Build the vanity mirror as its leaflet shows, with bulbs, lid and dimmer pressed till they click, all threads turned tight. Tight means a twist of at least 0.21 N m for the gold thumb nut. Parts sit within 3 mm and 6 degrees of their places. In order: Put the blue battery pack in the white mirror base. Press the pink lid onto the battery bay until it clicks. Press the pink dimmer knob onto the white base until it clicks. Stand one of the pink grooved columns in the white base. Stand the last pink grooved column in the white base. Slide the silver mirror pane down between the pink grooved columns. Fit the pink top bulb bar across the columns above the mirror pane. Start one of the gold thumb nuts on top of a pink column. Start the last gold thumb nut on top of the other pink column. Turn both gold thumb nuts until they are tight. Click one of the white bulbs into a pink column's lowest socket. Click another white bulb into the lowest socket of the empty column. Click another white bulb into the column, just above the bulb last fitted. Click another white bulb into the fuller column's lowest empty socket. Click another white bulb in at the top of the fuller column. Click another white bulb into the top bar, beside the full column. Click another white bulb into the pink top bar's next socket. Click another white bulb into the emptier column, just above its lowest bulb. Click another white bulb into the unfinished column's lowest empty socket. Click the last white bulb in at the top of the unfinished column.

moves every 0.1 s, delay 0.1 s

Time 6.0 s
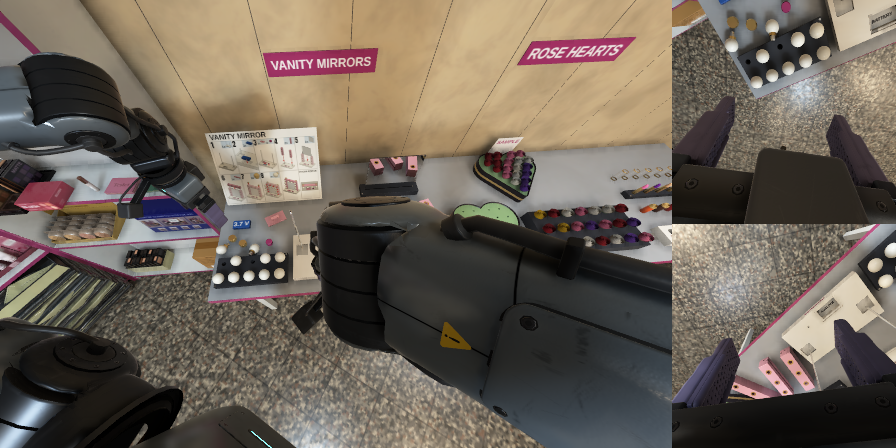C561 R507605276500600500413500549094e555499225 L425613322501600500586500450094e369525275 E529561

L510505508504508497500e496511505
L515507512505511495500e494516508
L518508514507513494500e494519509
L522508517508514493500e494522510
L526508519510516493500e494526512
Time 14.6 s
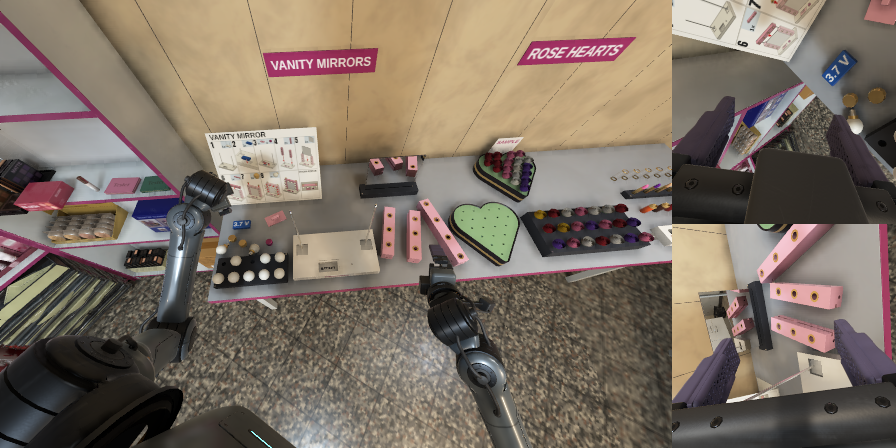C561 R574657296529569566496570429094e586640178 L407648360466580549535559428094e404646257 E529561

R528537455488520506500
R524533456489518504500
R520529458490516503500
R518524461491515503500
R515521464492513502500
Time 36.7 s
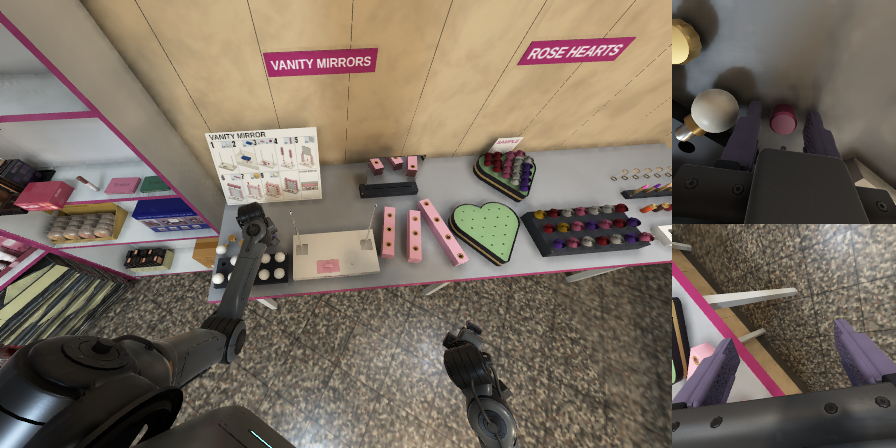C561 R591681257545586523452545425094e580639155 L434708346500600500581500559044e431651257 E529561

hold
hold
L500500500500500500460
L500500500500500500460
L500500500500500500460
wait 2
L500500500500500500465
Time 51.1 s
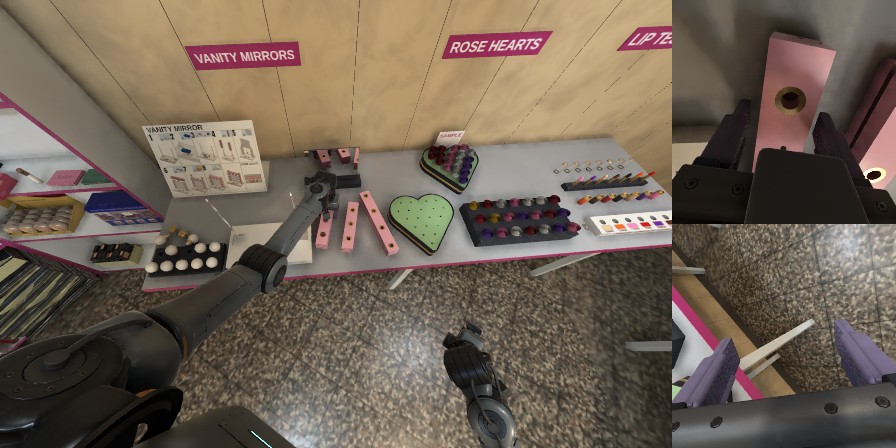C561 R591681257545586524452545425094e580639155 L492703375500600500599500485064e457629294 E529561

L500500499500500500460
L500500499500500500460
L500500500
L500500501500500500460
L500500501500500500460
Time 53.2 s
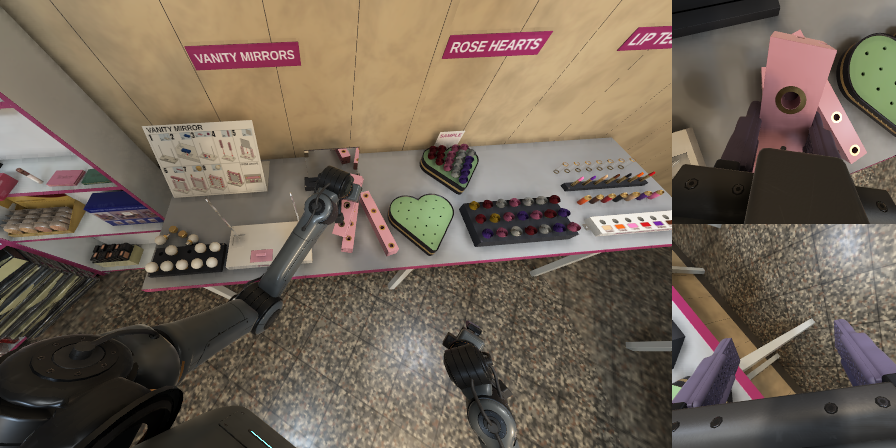C561 R591681257545586523452545425094e580639155 L516656367528583548592491461043e452644273 E529561

L521471490515505493500
L521470489515505493500
L520470489515504492500
L520470488516504492500
L520469487516504493500
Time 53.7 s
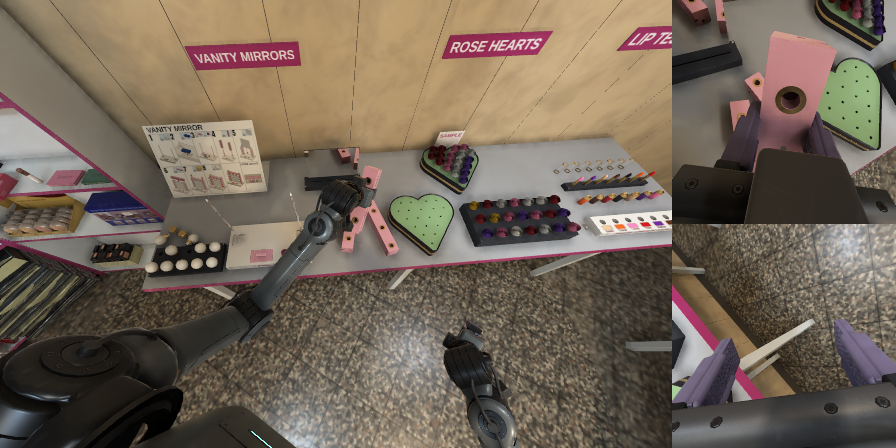C561 R591681257545586523452545425094e580639155 L528640361543561566587492451043e445647270 E529561

L521466486515504493500
L521464485515504492500
L521463483516503492500
L521461482516503492500e496494513
L521458481515503492500e506494511
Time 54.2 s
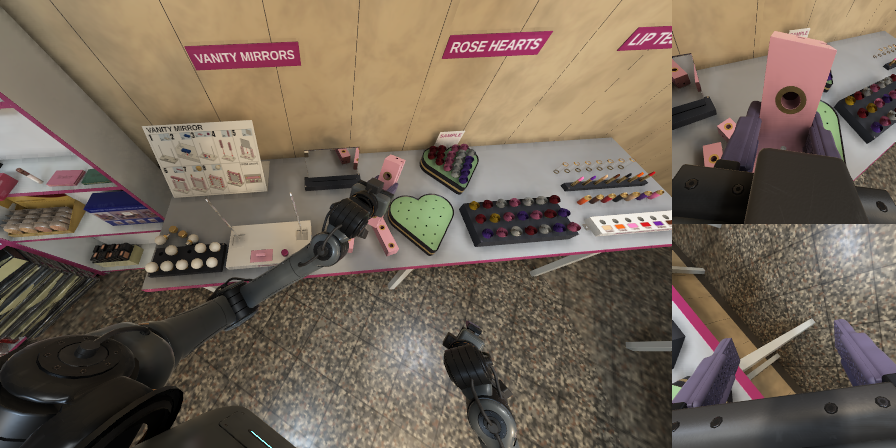C561 R591681257545586524452545425094e580639155 L539620352555532577582495443043e438644277 E529561

L522456480515502492500e512494510
L521454480514501493500
L520454479513501493500
L518456480511501494500
L514462483509501495500
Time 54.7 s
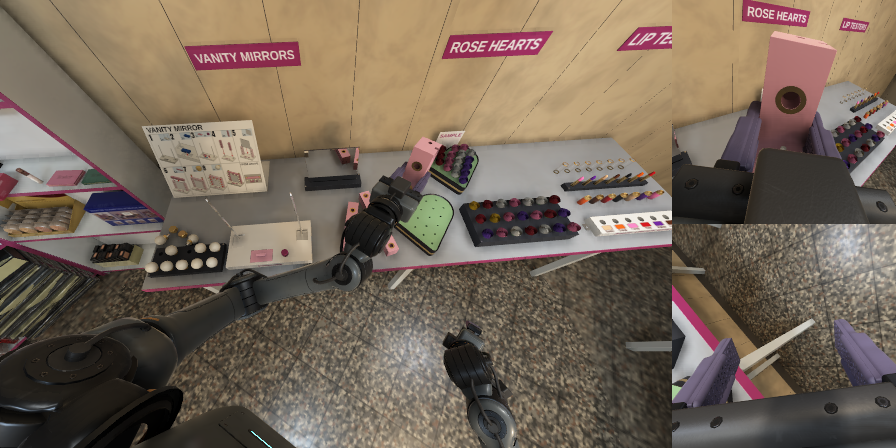C561 R591681257545586523452545425094e580639155 L550596341560505580580499440043e448641281 E529561

L509477491
hold
L500500500
hold
hold
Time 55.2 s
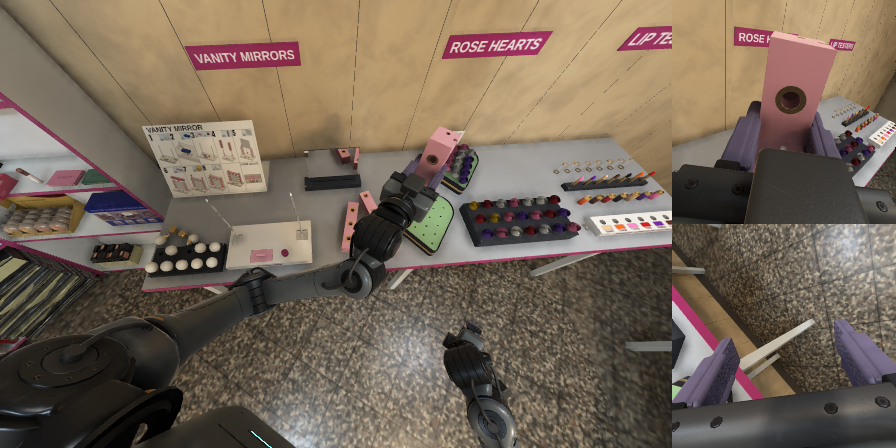C561 R591681257545586523452545425094e580639155 L552590339560500580580500440043e452640281 E529561

B499502506
B498506517
B497510529
L499500501501500500500 B496514540
B495517550
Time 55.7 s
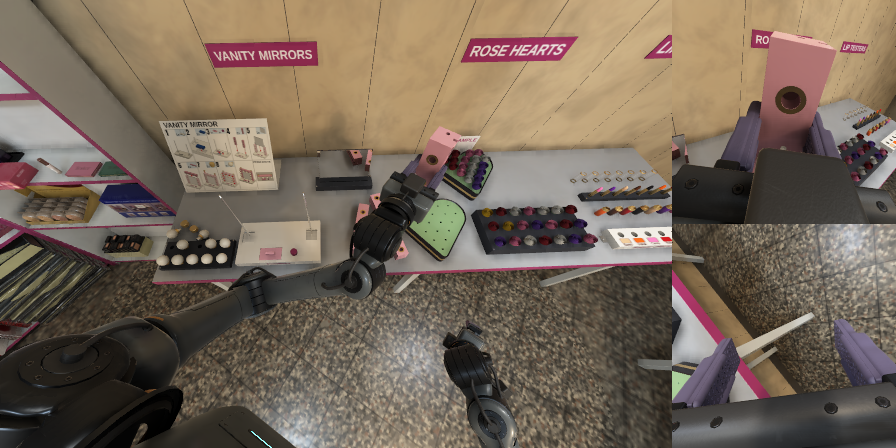C561 R591681257545586524452545425094e580639155 L552590339560500580580500440043e451640281 E529561

B494520558
B493522565
B492524571
B491525575
B491525576
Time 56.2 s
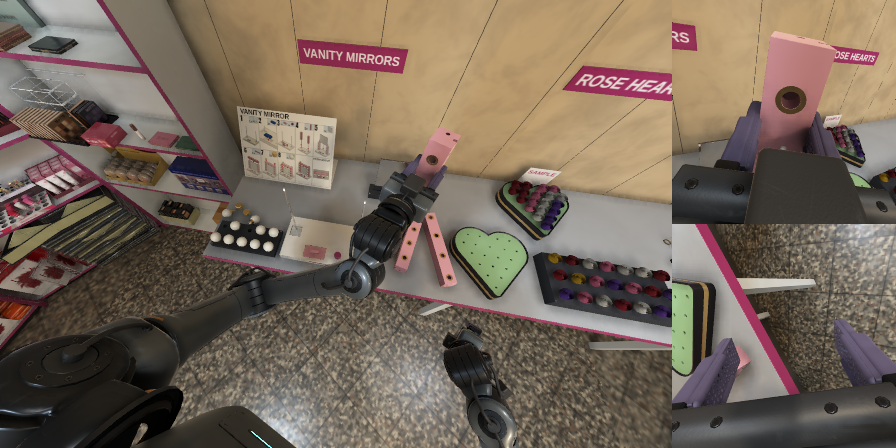C561 R591681257545586523452545425094e580639155 L552590339560500580580500440043e451640281 E529561

B491525576
B491525574
B492523570
B493521564
B494519556
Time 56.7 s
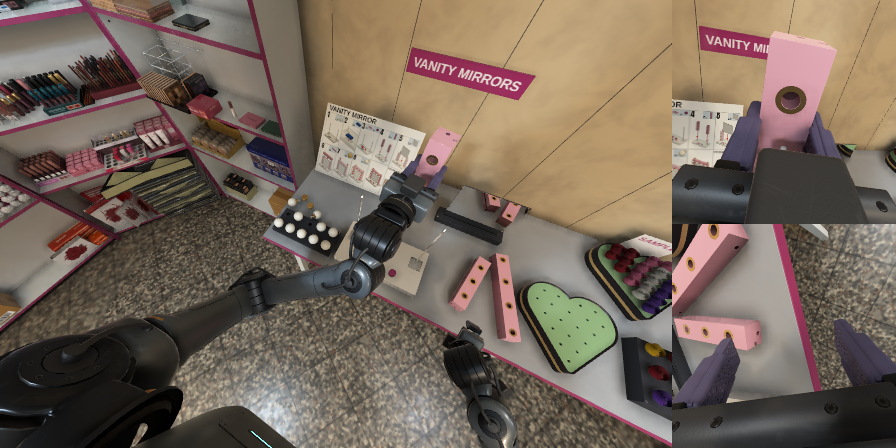C561 R591681257545586523452545425094e580639153 L552590339560500580580500440043e454640282 E529561

B495516548
B496513538
B497509527
B498505515
hold
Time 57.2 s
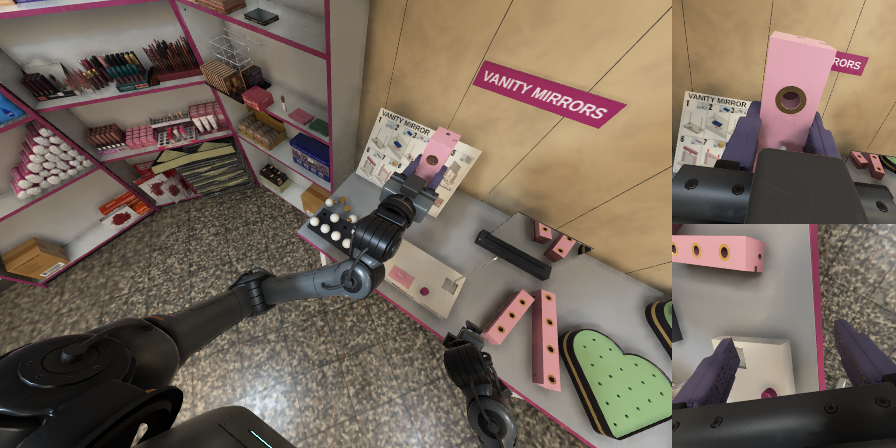C561 R591681257545586523452545425094e580639155 L552590339560500580580500440043e451640281 E529561

hold
hold
hold
hold
L502514499
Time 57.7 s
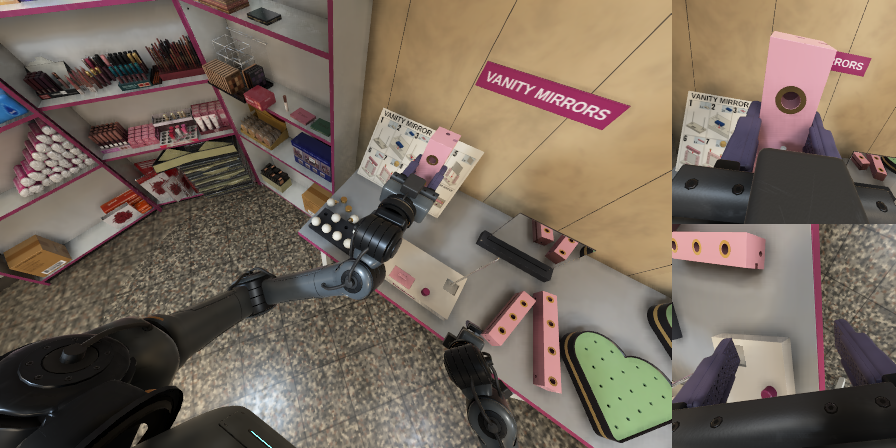C561 R591681257545586524452545425094e580639155 L552590339560499580580500440043e451640281 E529561

L504527498500501500500
L502520498
L501506500
hold
hold
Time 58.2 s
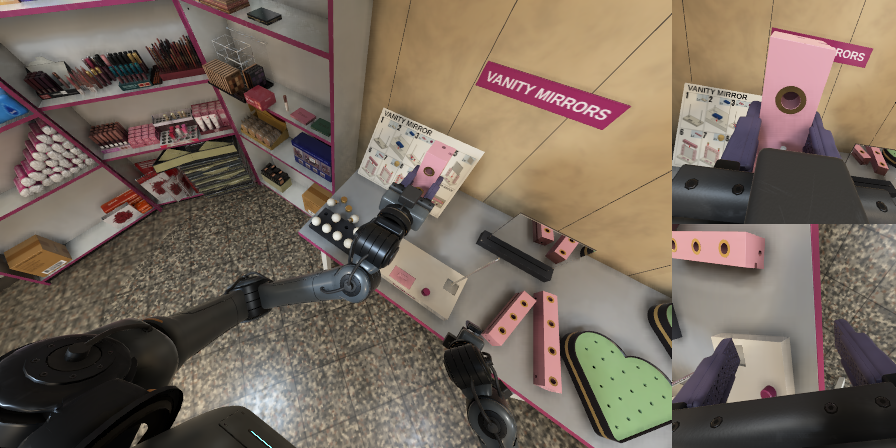C561 R591681257545586524452545425094e580639155 L553598338561500579579500439043e448642279 E529561

hold
hold
L501509500
L502517500
L501516499
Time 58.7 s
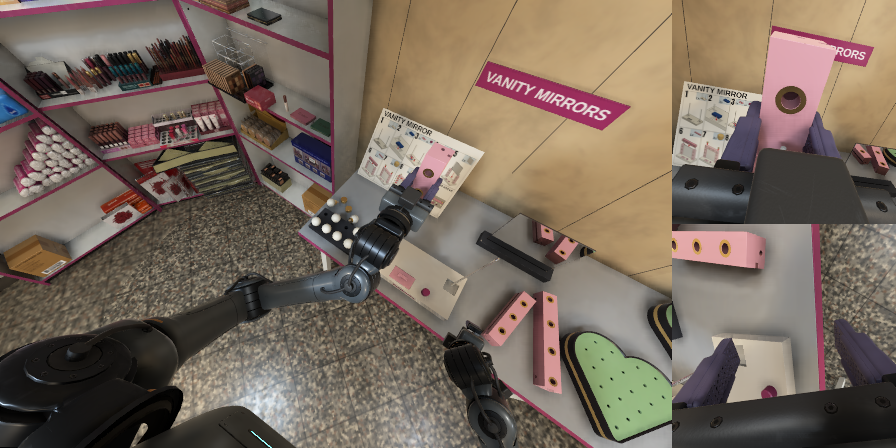C561 R591681257545586523452545425094e580639155 L554601338561500579579500439043e447643278 E529561

L500510500
L500505501
hold
hold
L500517500
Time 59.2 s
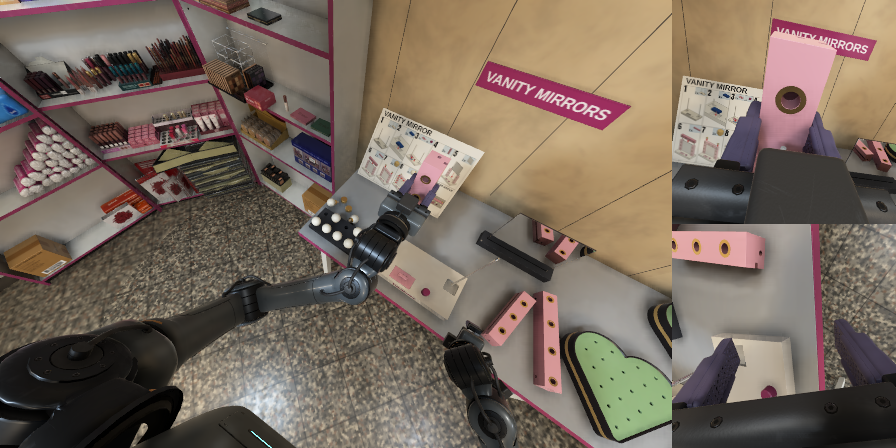C561 R591681257545586523452545425094e580639155 L554604338561500579579500439043e446643277 E529561

L500536500
L500547499e485506492
L500547499e487505493
L500548501e489505491
L501548500e492504491
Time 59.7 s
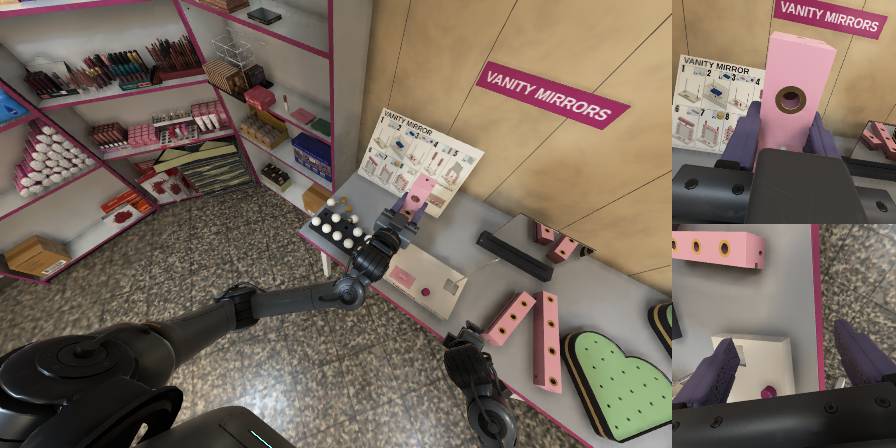C561 R591681257545586523452545425094e580639155 L554628338561500579579500439043e439646272 E529561

L501548500
L500548500
L500547500
L500546500
L500544500
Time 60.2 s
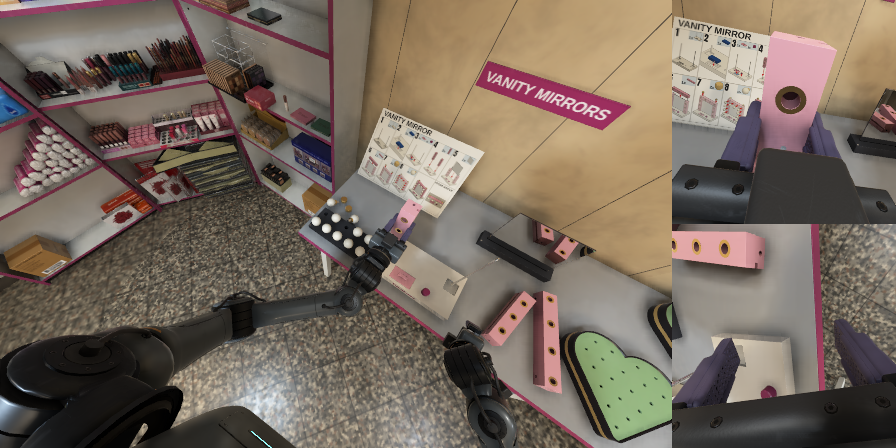C561 R591681257545586523452545425094e580639155 L554654338561499579579500439043e439649267 E529561

L501539500
L501525500
L500513500
hold
hold
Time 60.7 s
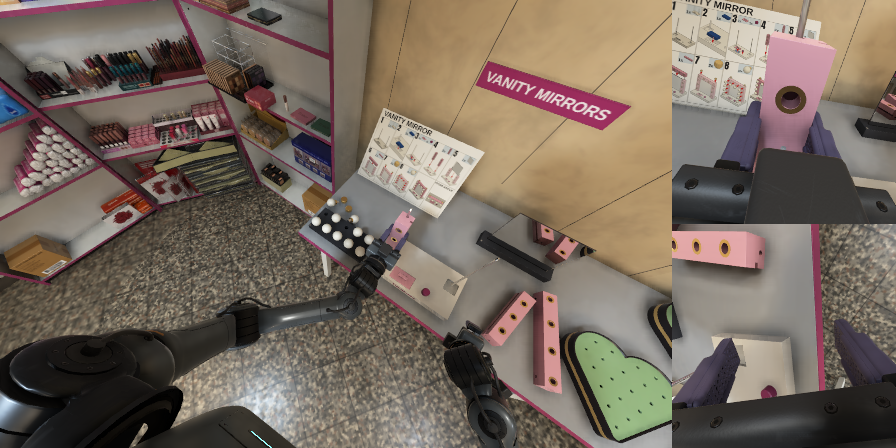C561 R591681257545586524452545425094e580639155 L554666338561499579579500439043e441649264 E529561

hold
L499503500499500502500e498499504
L498502499
L497502499499500503500
L496500500499500503500
L497501500
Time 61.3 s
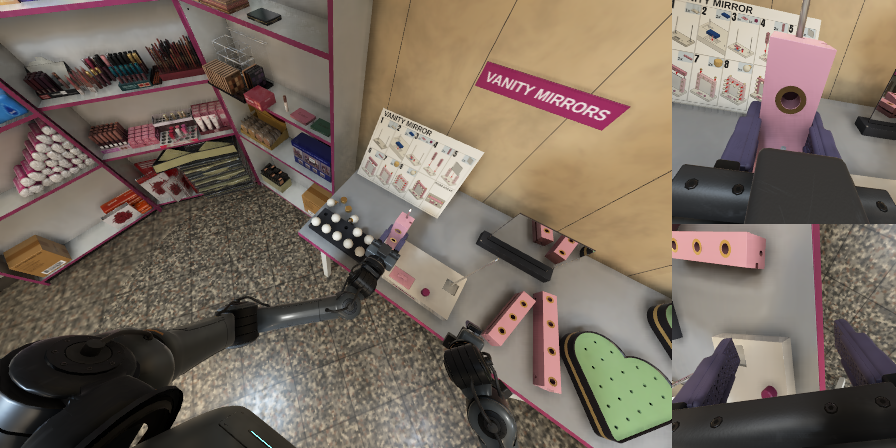C561 R591681257545586524452545425094e580639155 L554666338561500579579500439043e440649265 E529561

L499501500500500501500
L500502500500500500500
L501501500
L501500501500500499500
hold
